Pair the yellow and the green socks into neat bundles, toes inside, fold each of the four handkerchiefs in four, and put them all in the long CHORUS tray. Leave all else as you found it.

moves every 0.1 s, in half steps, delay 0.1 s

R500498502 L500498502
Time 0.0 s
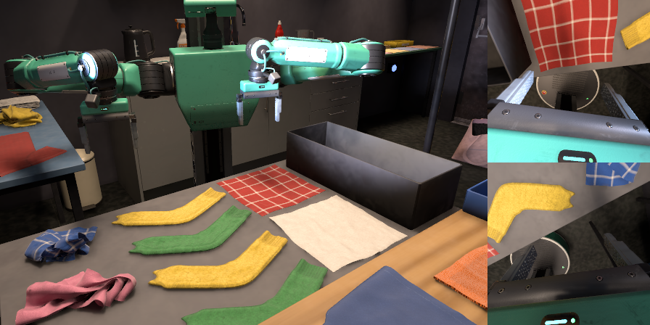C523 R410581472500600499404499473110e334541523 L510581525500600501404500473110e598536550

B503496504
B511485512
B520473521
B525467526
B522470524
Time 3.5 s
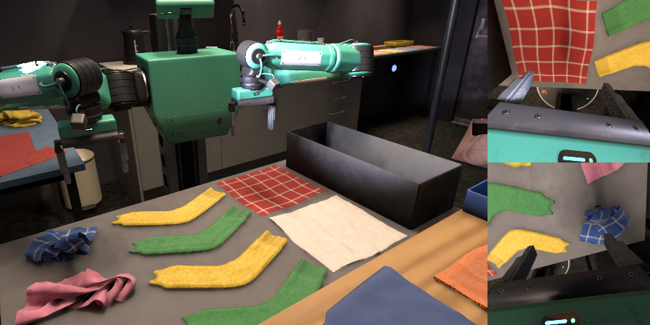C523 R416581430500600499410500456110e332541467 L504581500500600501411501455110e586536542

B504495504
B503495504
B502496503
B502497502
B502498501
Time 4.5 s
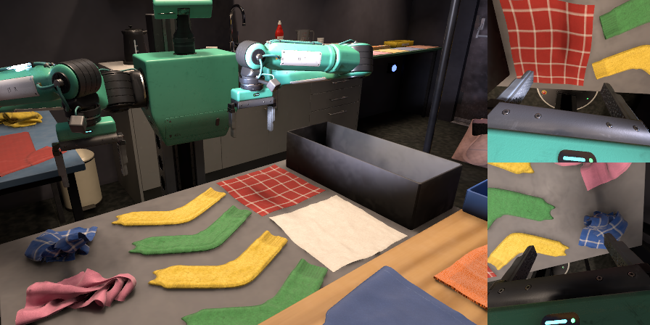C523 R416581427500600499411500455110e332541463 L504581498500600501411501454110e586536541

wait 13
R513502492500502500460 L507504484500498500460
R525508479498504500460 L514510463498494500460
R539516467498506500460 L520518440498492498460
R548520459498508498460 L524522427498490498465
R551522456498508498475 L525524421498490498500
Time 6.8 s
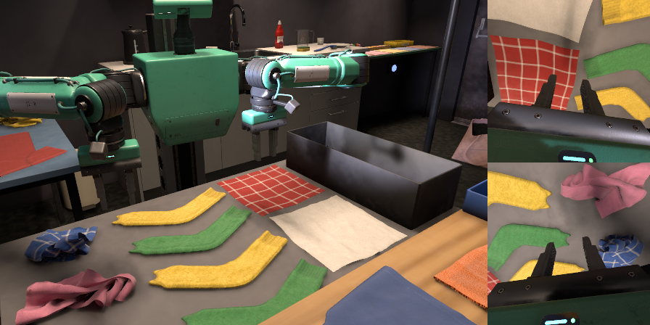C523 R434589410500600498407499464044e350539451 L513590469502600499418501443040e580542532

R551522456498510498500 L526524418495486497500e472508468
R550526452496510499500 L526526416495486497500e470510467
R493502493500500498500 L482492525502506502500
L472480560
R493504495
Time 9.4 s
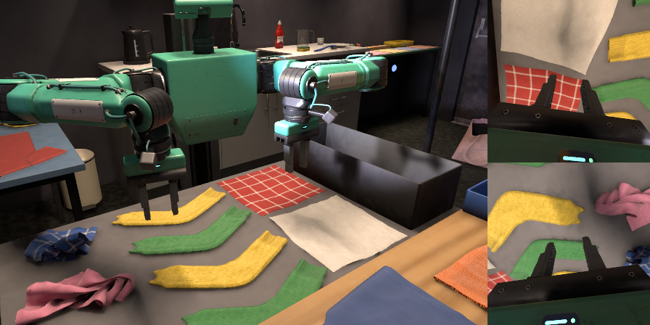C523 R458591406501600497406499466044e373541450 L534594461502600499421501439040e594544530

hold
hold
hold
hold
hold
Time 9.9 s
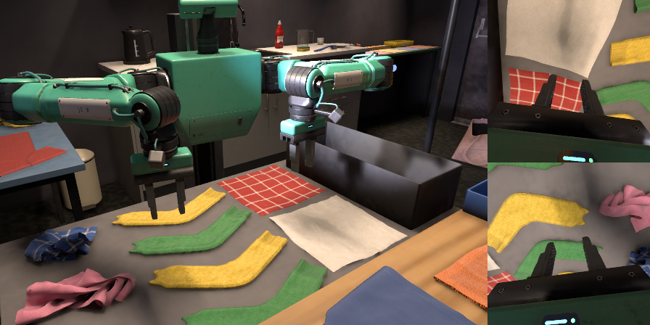C523 R460591406501600497406500466044e376541449 L536593460502600499421501439040e598544529

hold
hold
hold
hold
hold
Re507514495
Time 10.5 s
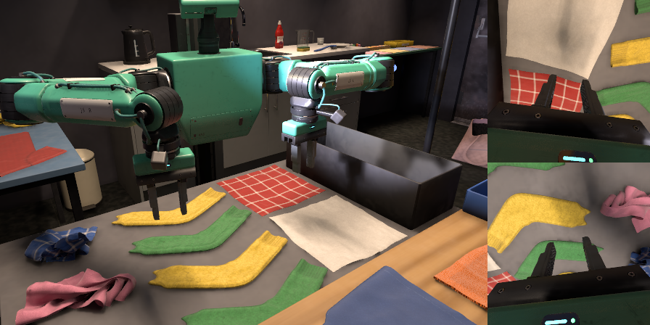C523 R460591406501600497406500466044e376541449 L536593460502600499421501439040e598544529

Re505534493
Re506552491
Re510558490
Re511558492
Re513560492
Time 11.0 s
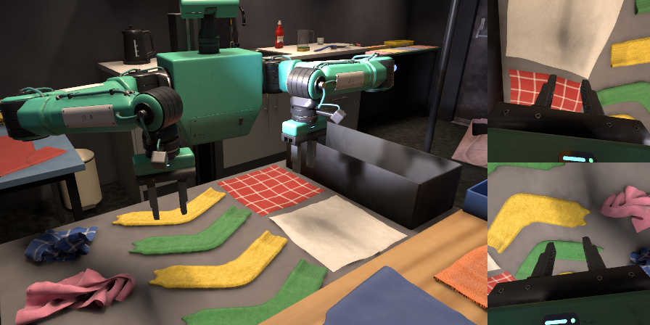C523 R460591406501600497406500466044e377550448 L536593460502600499421501439040e598544529

Re517562493 Le500502498
Re519560495
Re522560496
Re524564498
Re532558496
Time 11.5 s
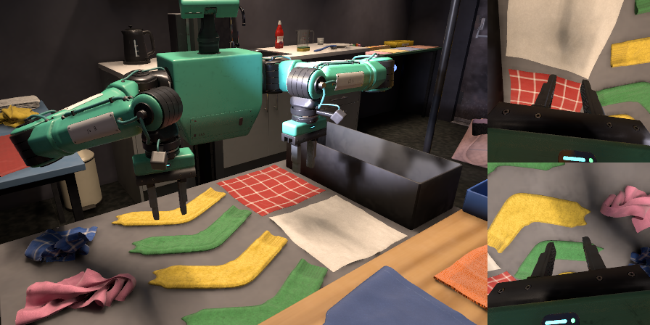C523 R460591406501600497406500466044e381568446 L536593460502600499421501439040e598544529

Re530556499
hold
hold
hold
hold
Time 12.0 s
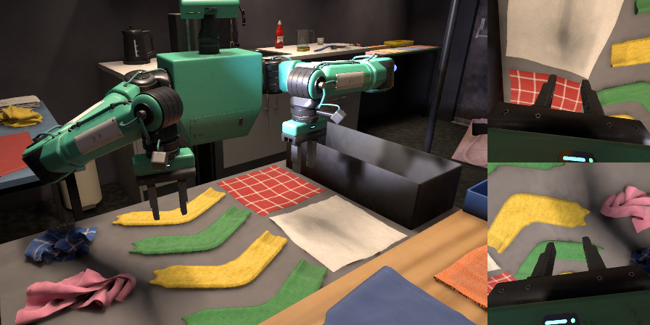C523 R460591406501600497406499466044e385575446 L536593460502600499421501439040e598544529

R506504491500502500500 L500504486500498500500
R512514478500504500500e511486494 L498512466498494498500
R518524462500506500500e513472492 L496520446498490498500
R518528454500508500500e518462489 L496524434498488498500
R522530451502510500500e527472489 L495526428498488498500
R522530451500510500500e535488490 L495528428496488499500
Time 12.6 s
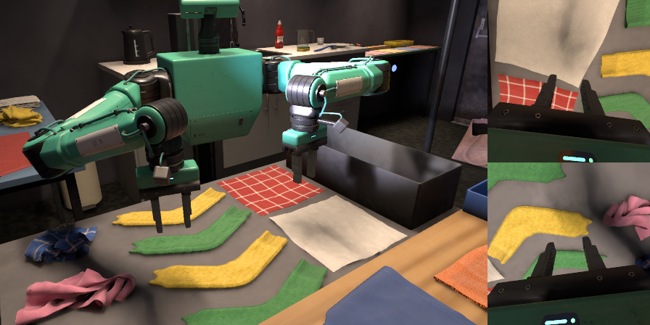C523 R463596399500600498405500470044e387571445 L535597450503600498425501434040e593546523

R522532451500510500500e543502490 L495528428495486497500
R522532451500510500500 L495528428495486497500
R522534451500512500500 L493530428495484497500
R522536453500512500500 L496532430495482497500
R521538456500514500500 L496536432495482497500
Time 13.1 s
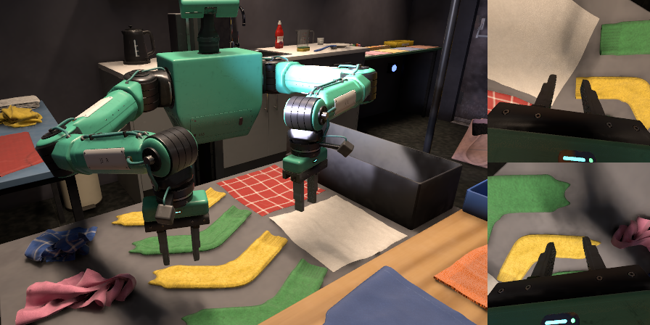C523 R469605384500600499402500481044e400570442 L534606429506600496435501424040e576551511

R519542460500514500500 L498540433493482497500
R520544462500510500500 L499542435495486497500
R518546464500506500500 L499546439496490499500
R515544469498506500500 L498544445498492498500
R512540476498506500500 L501542457498492498500
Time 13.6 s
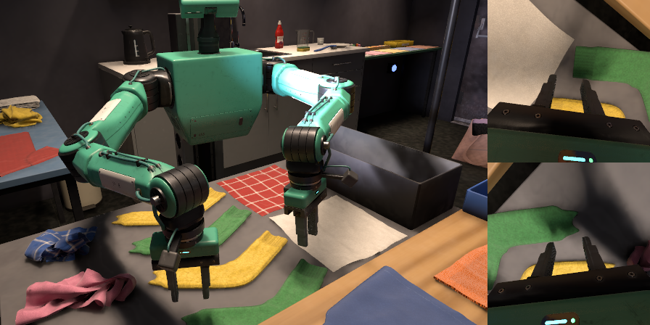C523 R473616374500600501401500489044e410572441 L533616413509599494444500417040e561557504

R508530486498504500500 L499532474498494498500
R505522495498504500500 L502526487498496498500
R502512500
L500502502
hold
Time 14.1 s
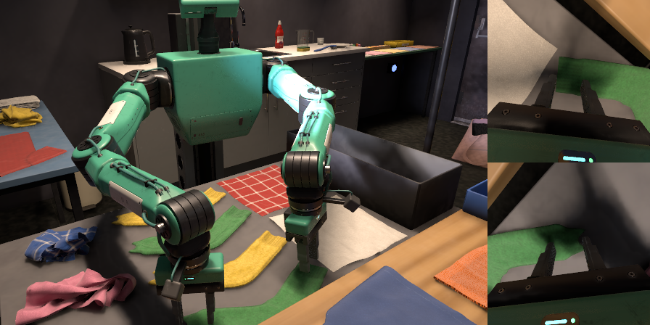C523 R475624369500600500400500493044e415575442 L533624406510599494448500414040e549562500

L501498504
hold
hold
R501494504
R501492506 L501496506
hold
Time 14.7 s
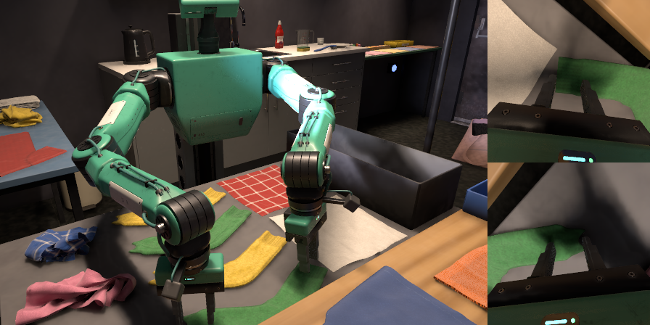C523 R475624370500600500400500493044e415575442 L533624406510599494448500415040e549562500

L501496506
hold
hold
R501498504 L501498504
R501502504 L501500504
R500504502 L501504504
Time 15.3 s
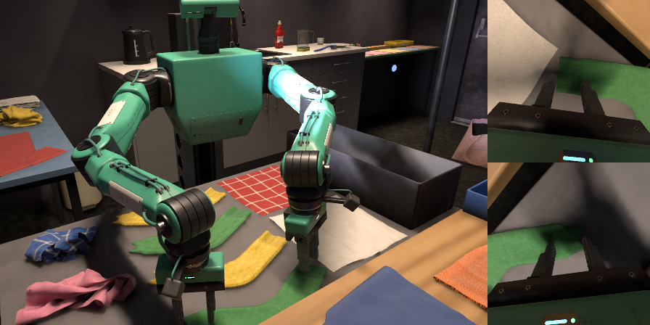C523 R475624370500600500400500493044e415575442 L533624406510599494448500415040e550562500

R500504502 L501506504
R500504502 L503506504
R501504504 L503504504
R501504504 L501504504
R501504504 L501504504
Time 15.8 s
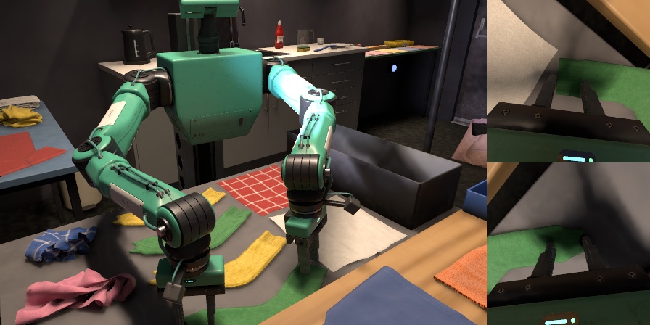C523 R475626370500600500400500493044e415576442 L533626406510599494448500415040e550563500

R500504502 L501504504
R500504502 L501504504
R501504504 L501504504
R499504504 L502504502
L500504502
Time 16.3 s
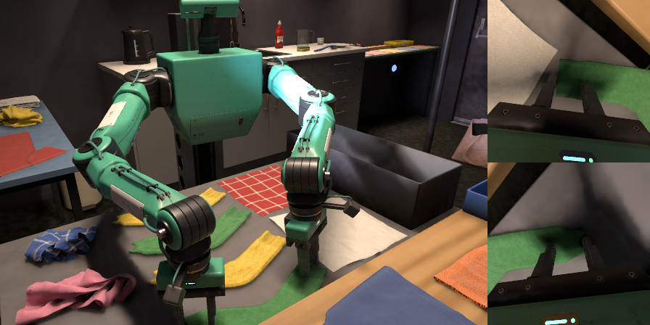C523 R475627370500600499400500493044e415576442 L533628406510599494448500415040e550564500

L500504502
L501502504
R500506502
hold
hold
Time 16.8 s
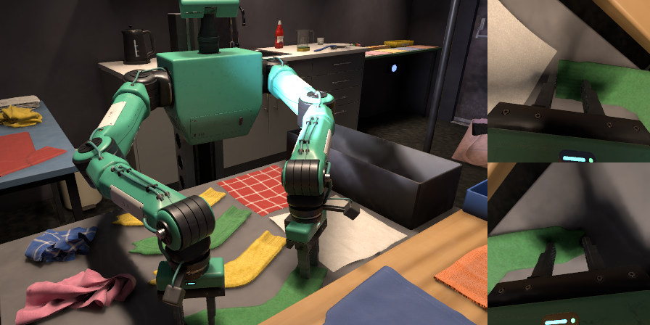C523 R475627370500600499400500493044e415576442 L533629406510599494448500415040e549564500

L500500502
R499504504
hold
hold
R499506504500500502490 L503498504500500500490
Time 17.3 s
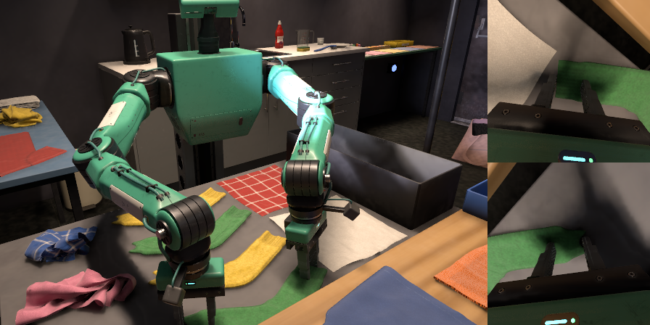C523 R475627370501600499400500493044e415576442 L533629406510599494448500415040e549565500

R499504504500500502490 L503500504500500500490
R498504502500500502490 L501504504500500500490
R498506502500500502490 L501506504500500500490
R498506502500500500490 L501506504500500500490
R498504502500500500490 L503506504500500500490
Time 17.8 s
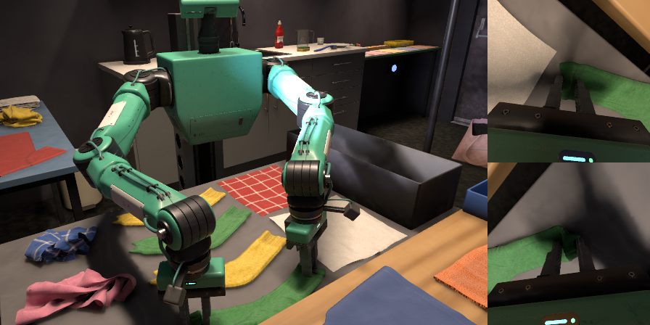C523 R476627370501600499400501493018e416577442 L533629406510599493448500415020e548565500

R496506503500500502491 L503506504500498500490
R498506502500500502493 L503506506500498500495
L503506506500500500495
hold
hold
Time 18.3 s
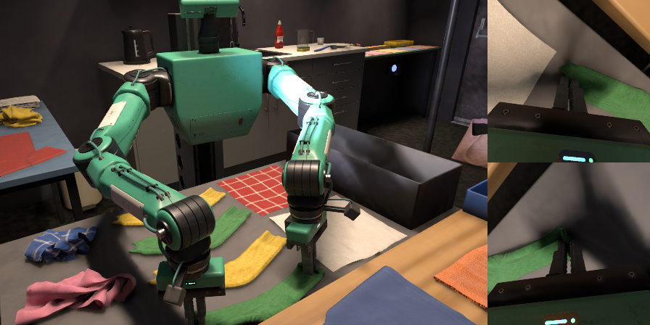C523 R475627370501600499400501493007e416577442 L533629406510599493448499414004e549565500

hold
R496504503
hold
R498506502
hold
L503504504
R498506502500500502495
hold
L501506506
R496504503
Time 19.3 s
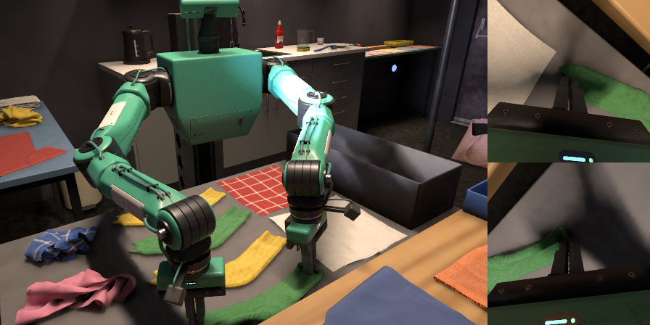C523 R476627370501600500400501492003e416577442 L533629406510599493448499414004e549565500

hold
hold
R498506502
hold
L503504504
hold
L501506504
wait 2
